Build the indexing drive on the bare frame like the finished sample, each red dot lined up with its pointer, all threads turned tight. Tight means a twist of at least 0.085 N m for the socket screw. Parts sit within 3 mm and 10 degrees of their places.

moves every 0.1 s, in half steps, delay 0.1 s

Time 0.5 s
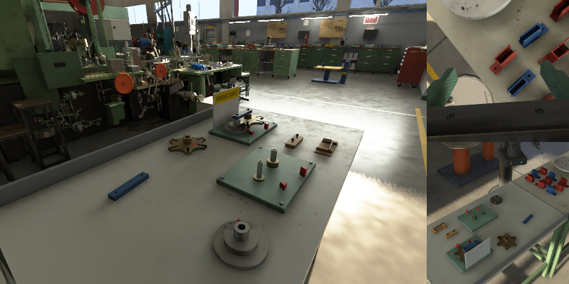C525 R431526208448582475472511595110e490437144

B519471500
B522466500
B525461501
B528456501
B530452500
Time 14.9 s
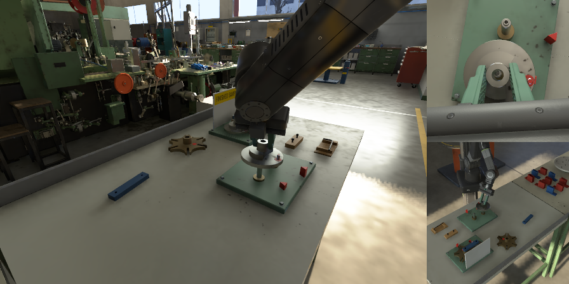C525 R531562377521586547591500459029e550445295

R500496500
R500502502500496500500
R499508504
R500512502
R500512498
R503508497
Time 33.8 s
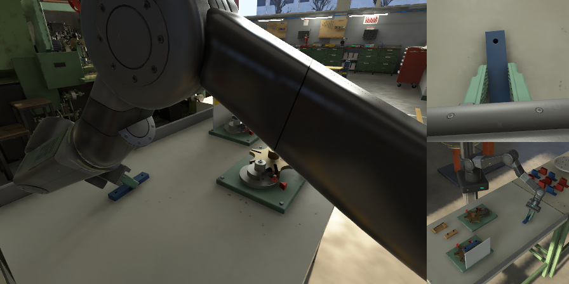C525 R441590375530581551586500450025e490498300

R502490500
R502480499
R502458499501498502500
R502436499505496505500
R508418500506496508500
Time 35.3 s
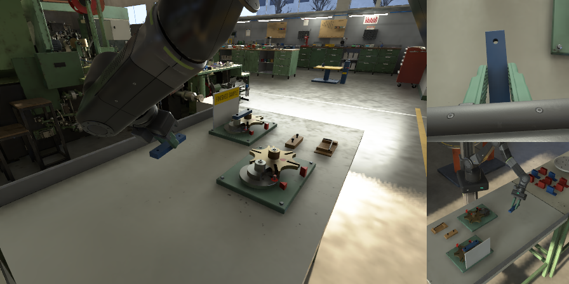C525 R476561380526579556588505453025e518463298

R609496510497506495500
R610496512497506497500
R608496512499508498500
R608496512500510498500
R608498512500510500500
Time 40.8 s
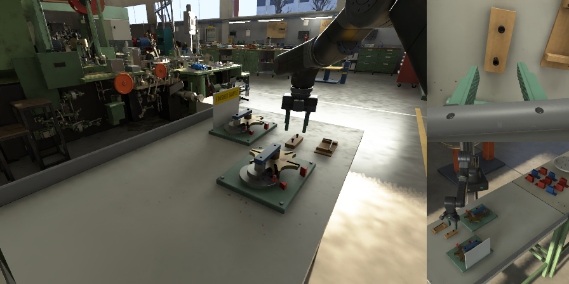C525 R573577435501600501592499460049e568483349

hold
hold
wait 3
R497498495
hold
hold
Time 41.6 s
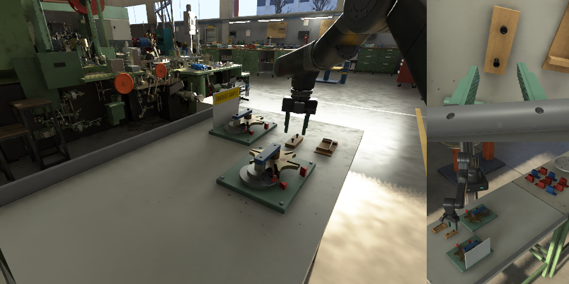C525 R573579435500600499593500463049e568484350

R499498498
hold
R499500498500500500472
R499504498
R499512498
R498520500
R498524500
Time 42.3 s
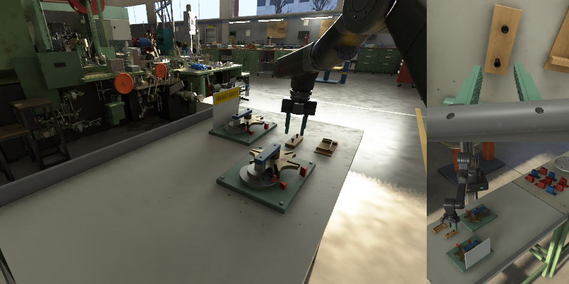C525 R573581435500600499593500463022e568486351

R500520500
R500512498
hold
hold
hold
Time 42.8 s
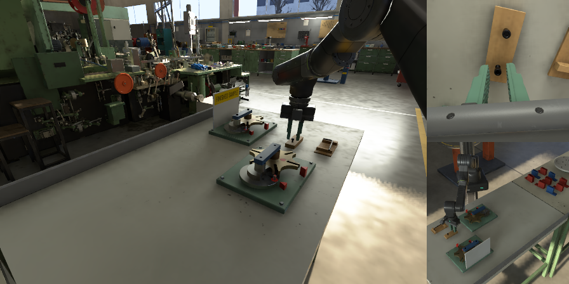C525 R573585436500600499593500463021e568487352

hold
R499498498502500500478
hold
hold
hold
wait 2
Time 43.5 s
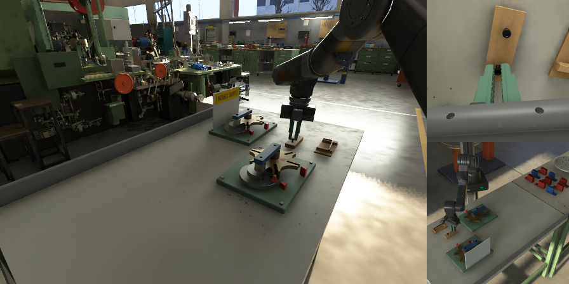C525 R573585436499600500593501463008e568487352

hold
R499488496
R499476498
R499460498
R499448498502498499500
R496436493506494499500
R491428487510488500500
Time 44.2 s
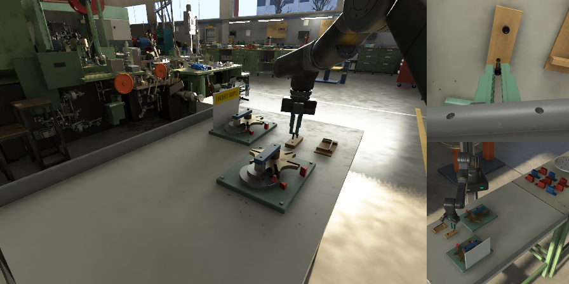C525 R573578436500600501593500463008e568483349

R483430477510486500500
R474438465508484502500
R464452452504480501500
R459464441500478498500
R452480428497478497500
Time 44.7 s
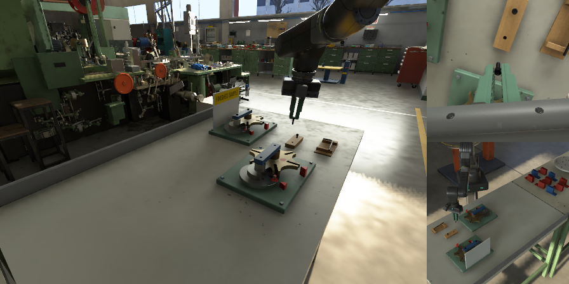C525 R567561429498600508597504477008e567469337

R444488418494476499500
R441494413494474499500
R441496413494472499500
R443500414494472499500
R448504419494474499500
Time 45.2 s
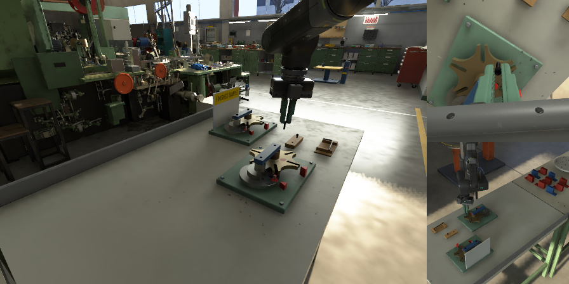C525 R553559408499600504600501500008e561457323

R461508441494480499500
R478510466496488499500
R491510485496494499500
R498506493
hold
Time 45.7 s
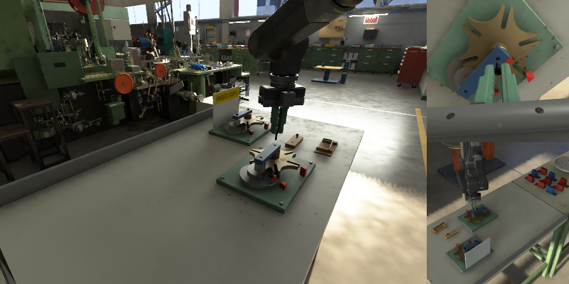C525 R544561395500600500599500516008e557454317

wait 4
R502500499
hold
hold
hold
R500506500
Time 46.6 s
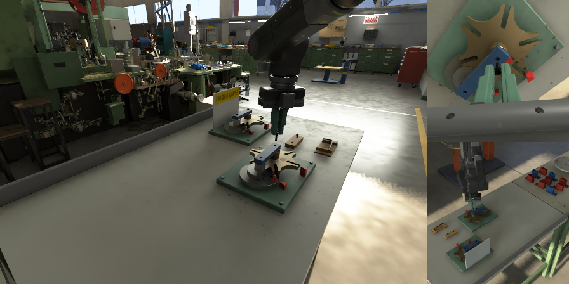C525 R544562395500600499599500516008e557454317

R500512502
R500516502
R500514500
R500512498
R500508498
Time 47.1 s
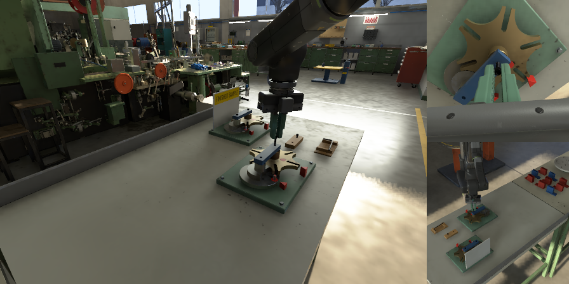C525 R544565395500600499599500516008e557455319

R500506498
hold
R500498498
hold
R500498498
R500506498
R501512496
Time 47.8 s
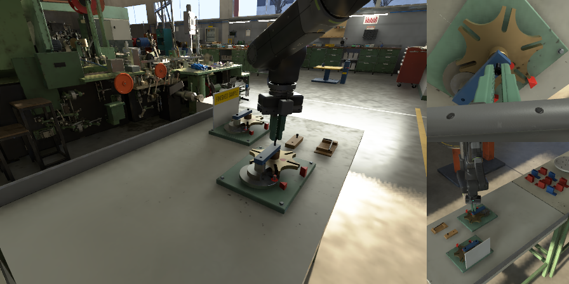C525 R544566395500600499599500516008e556456319

R501516496
R501514496502506500500
R501514496500546500500
R500506498500588500500
R500500500500608500500
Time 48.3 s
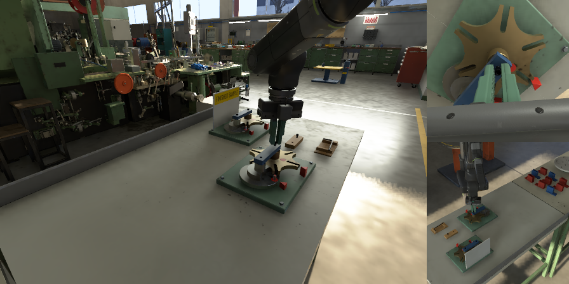C525 R544569395500600500600500502008e556457320

R500500500500612500500
R500500500500614500500
R500500500500614500500
R500500500502612500500
R500500500502612500500
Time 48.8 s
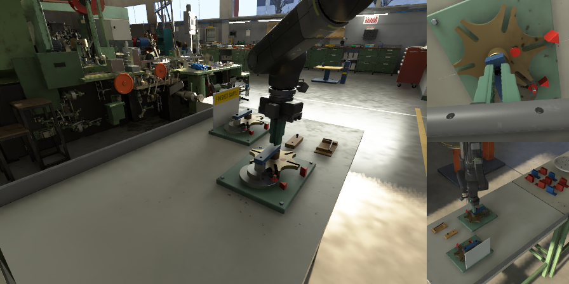C525 R544569395500600499554500416008e556457321

R500500500500614500500
R500500500500614500500
R500500500500612500500
R500500500500612500500
R500500502500614500500
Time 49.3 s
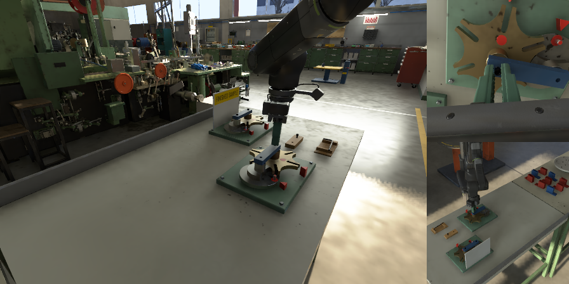C525 R544569394500600500455500411008e556457320

R500500502500614500500
R500500502502614500500
R500500502502612500500
R500500502502612500500
R500500502500614500500
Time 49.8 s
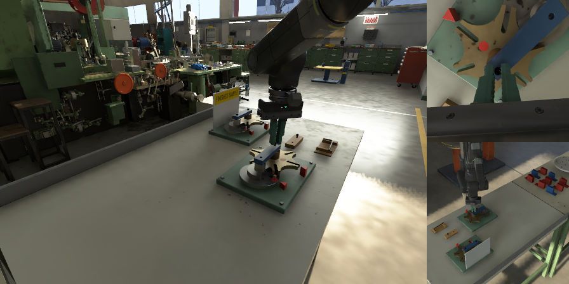C525 R544569394500600500400500494008e556457320

R501500502500614500500
R501500502502612499500
R502500500502612499500
R502500500502614500500
R502500500500614500500
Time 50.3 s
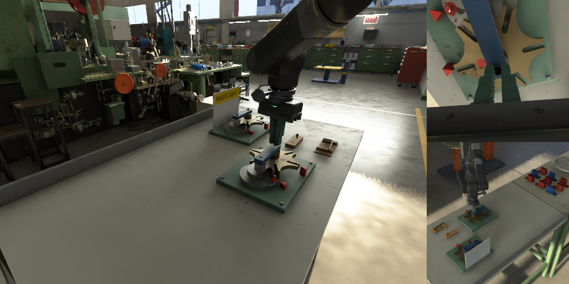C525 R544569394500600500454500589008e556457320

R502500500500614500500
R502500500502612499500
R502500500502612499500
R502500500500614500500
R502500500500606500510
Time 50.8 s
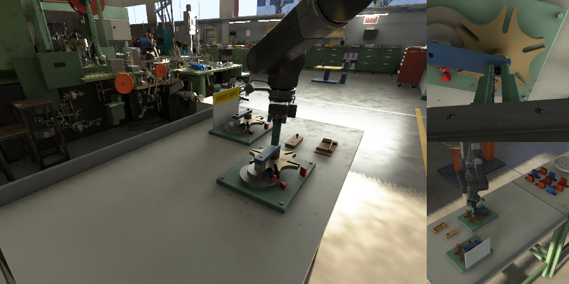C525 R544569395500600500544500590008e556457320

R502500500502566500509
R502500500502526500500
hold
hold
hold
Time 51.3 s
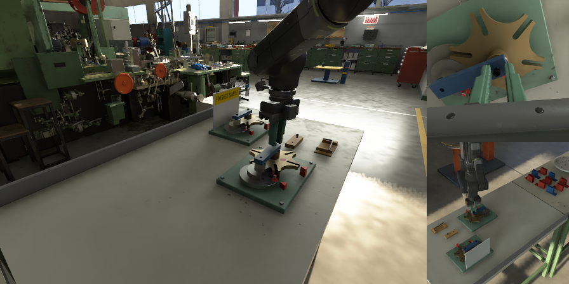C525 R544570395500600500583500556017e556457321

R499498498500492500500
R499498498500452500500
R500498498500412500500
R502498499500392500500
R500498498500388500500
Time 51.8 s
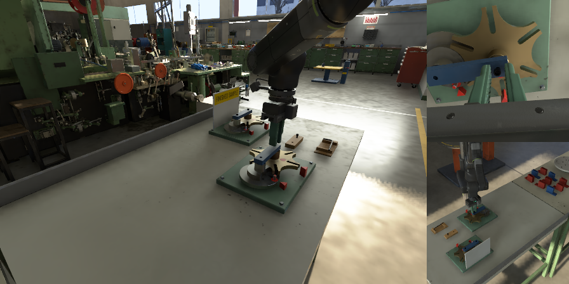C525 R544570395500600500559500580017e556457321

R500498498500388500500
R500498498500388500500
R500500498500388500500
R500500498500388500500
R500498498500388500500
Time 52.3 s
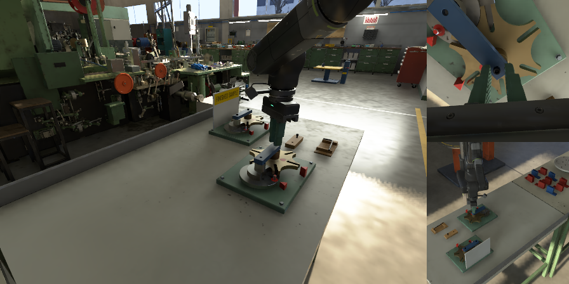C525 R544570395500600500461500592017e556457321

R500498498500388500500
R500498498500388500500
R500498498500388500500
R500498498500388500500
R500500498500388500500
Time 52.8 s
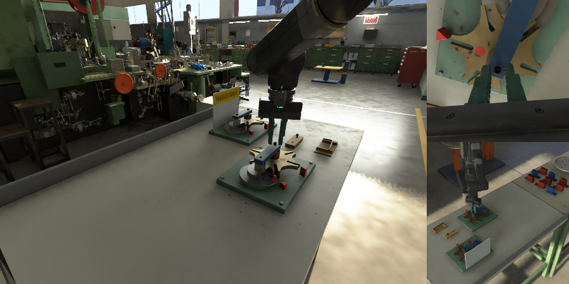C525 R544570395500600500400500502017e556457320

R500500498500388500500
R500498498500388500500
R500498498500388500500
R500498498500388500500
R500498498500388500500
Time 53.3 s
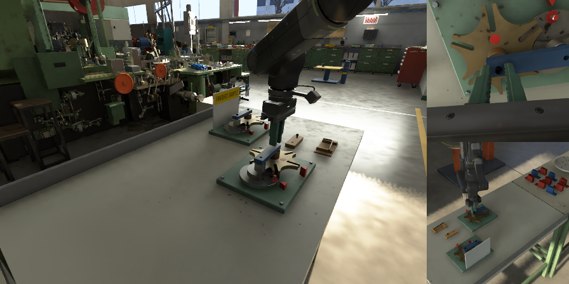C525 R544570395500600500440500420017e556457320

R500498498500388500500
R500498498500388500500
R500500498500388500500
R500500498500388500500
R500498498500388500500
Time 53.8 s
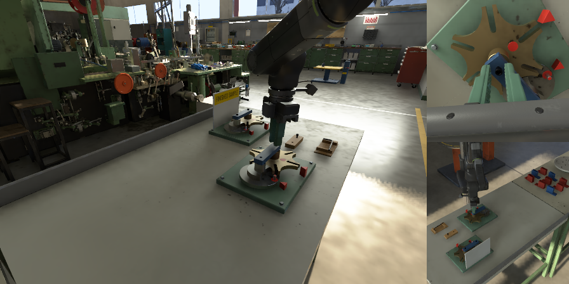C525 R544570395500600500539500408017e556457321

R500498498500388500500
R500498498500388500500
R500498498500388500500
R500498498500396502500
R500498498500434502500
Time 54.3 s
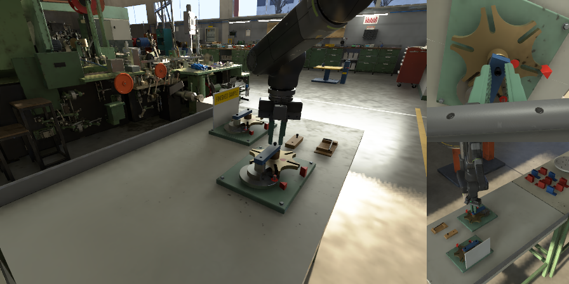C525 R544570395500600500599499487017e556457321

R500500498502476500500
hold
R500498498500500500483
R500498498
hold
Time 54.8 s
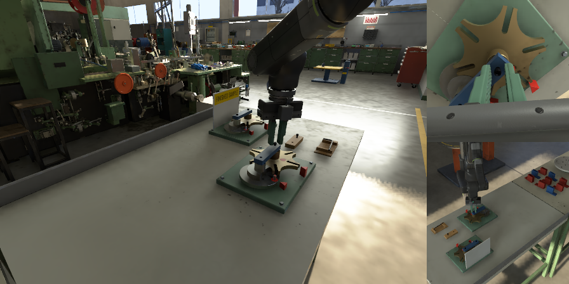C525 R544570395500600500599500517017e556457321

hold
hold
hold
hold
hold
R500498498500546500500
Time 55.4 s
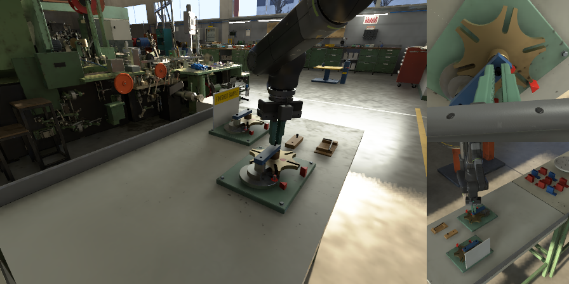C525 R544570395500600500599500517008e556457321

R500498498500594500500
R500498498500612500500
R500498498500612500500
R500498498500612500500
R500498498500612500500
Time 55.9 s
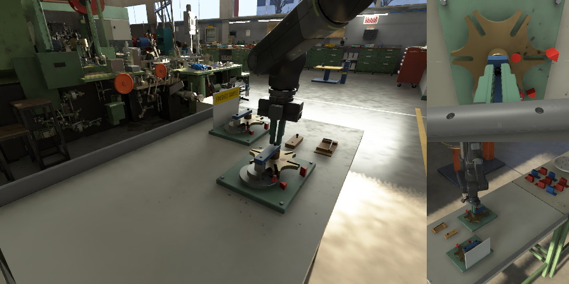C525 R544570395500600500577500436008e556457321

R498498500500612500500
R498498500500612500500
R498498500500612500500
R498498500500612500500
R498498500500612500500
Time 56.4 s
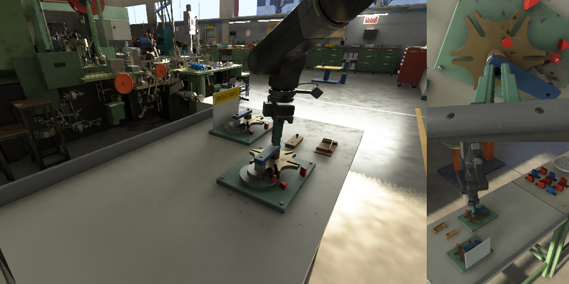C525 R544570395500600500483500401008e556457320

R498498501502612500500
R500498502502612500500
R500498502502612500500
R500498502502612500500
R500498502502612500500
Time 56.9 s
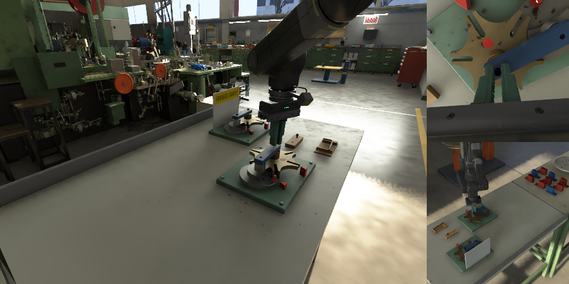C525 R544570394500600500403500475008e556457320

R500498502502612500500
R500498502500612500500
R501498502500612500500
R501498502502612499500
R501496502502612499500
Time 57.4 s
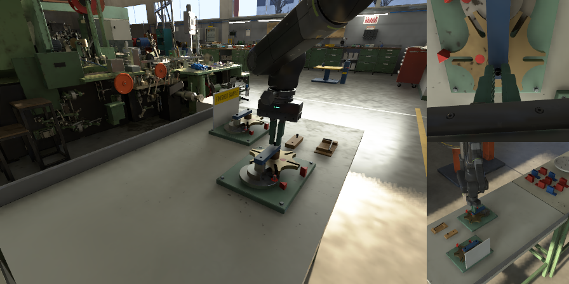C525 R544570394500600499423500563008e556457321

R501496502502612500500
R501496502502612500500
R502496500500612498500
R502496500500612498500
R502496500502612500500
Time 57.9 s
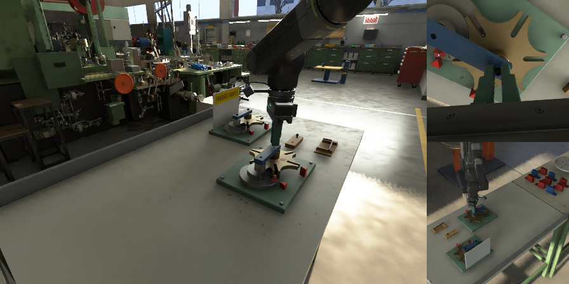C525 R543570395500600499516501599008e556457321

R502496500502612500500
R502496499500604498510
R502498499500566498509
hold
hold
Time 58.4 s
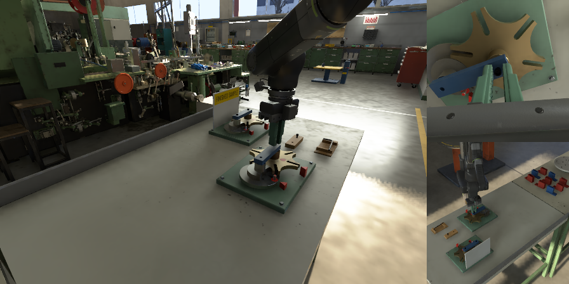C525 R544570395500600500583500556018e556457321

R500500498500492500500
R500500498500454500500
R500498498500412500500
R500498498500392500500
R500498498500388500500
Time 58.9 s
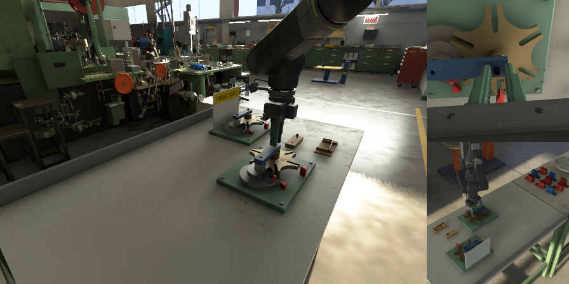C525 R544570395500600500542500591017e556457321

R500500498500388500500
R500500498500388500500
R500498498500388500500
R500498498500388502500
R500498498500388502500
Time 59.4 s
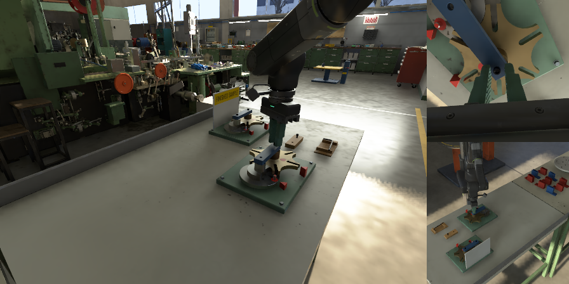C525 R544570395500600500451500587017e556457321

R500498498500388500500
R500498498500388500500
R500498498500388500500
R500500498500388500500
R500500498500388500500
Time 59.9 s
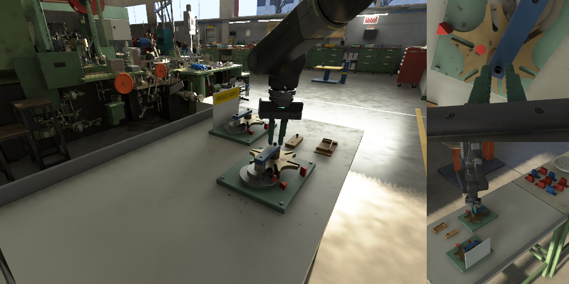C525 R544570395500600500400500502017e556457321

R500498498500388500500
R500498498500388500500
R500498498502388500500
R500498498502388500500
R500498498500388500500
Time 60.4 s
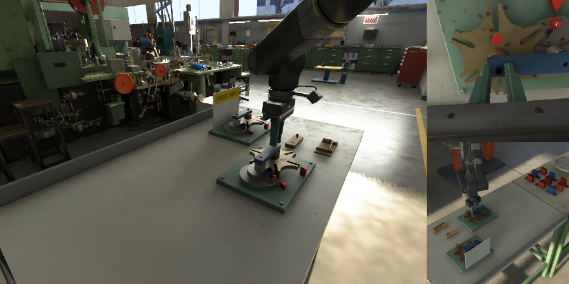C525 R544570395500600500448500414017e556457321

R500498498500388500500
R500500498500388500500
R500498498500388500500
R499498498500388500500
R500498498502388500500
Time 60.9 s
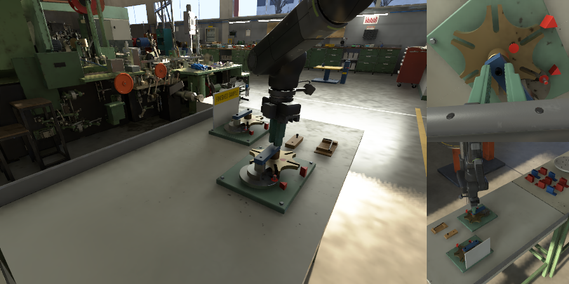C525 R544570395500600499557500418017e556457321

R500500498502388500500
R500498498500388500500
R500498498500388500500
R500498498500394500500
R500498498500434500500
